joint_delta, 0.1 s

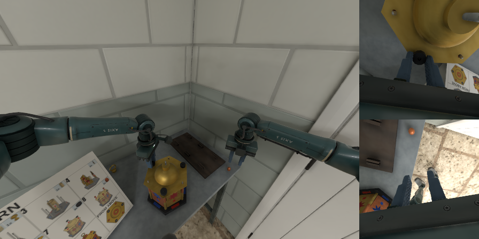R joints 70 53 -75 96 -102 89 70, 479 -283 162, 0 0 -100, -48 -88 0, 31. L joints 92 24 -107 86 -86 73 133, 500 94 159, 0 -1 -100, -95 30 0, 24. Torso joints 489. Base. Camera 119 -6 619, 85 -6 -53, -7 -100 0

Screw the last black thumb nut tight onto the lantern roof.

R500500500501500500501500 L493503510501495508200494 B500500500
